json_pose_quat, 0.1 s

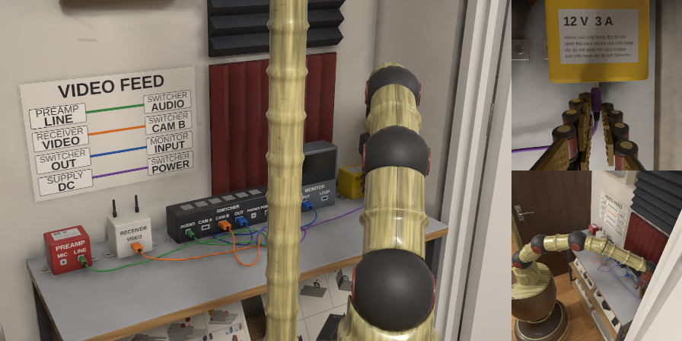R 809 -279 825, 15 -3 -99, 35 -93 8, 10. Camera -718 362 1498, 92 -18 -36, -19 -98 0
{"arm": {"position": [0.809, -0.279, 0.825], "rotation": [0.029, 0.981, 0.179, 0.073], "gripper": 0.010}}

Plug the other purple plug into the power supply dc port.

{"arm": {"position": [0.813, -0.278, 0.826], "rotation": [0.030, 0.981, 0.179, 0.074], "gripper": 0.000}}
